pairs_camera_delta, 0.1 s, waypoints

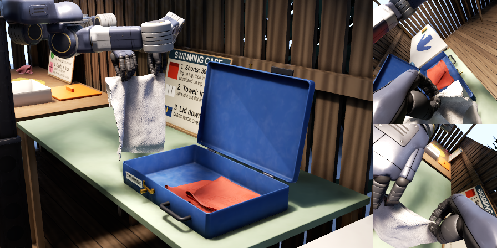R -121 -202 1879, -3 94 35, -48 -32 82, 0, tips 16 43 122, 20 58 125, 3 57 124, -13 53 121, -28 55 110. L -243 -174 1797, 6 97 22, -60 -14 79, 2, tips 16 -43 122, 20 -61 126, 4 -60 125, -12 -54 122, -28 -56 109. Base. Camera 716, -1 -96 -28

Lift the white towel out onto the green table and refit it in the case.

R: position x=+0 y=+41 z=+13 rotation rx=+0.0 ry=-0.1 rz=+0.4 thumb thumb_x=+2 thumb_y=+20 thumb_z=-10 index index_x=+0 index_y=-15 index_z=-6 middle middle_x=+1 middle_y=-6 middle_z=-3 ring ring_x=+0 ring_y=+1 ring_z=+0 little little_x=+0 little_y=+0 little_z=+0 | L: position x=+0 y=+41 z=+12 rotation rx=+0.2 ry=-0.1 rz=+0.2 grip=-2 thumb thumb_x=+2 thumb_y=-19 thumb_z=-9 index index_x=+0 index_y=+18 index_z=-7 middle middle_x=+0 middle_y=+8 middle_z=-4 ring ring_x=-1 ring_y=+0 ring_z=+0 little little_x=+0 little_y=+0 little_z=+0 | base forward=+0 left=+0 turn_left=+0.0
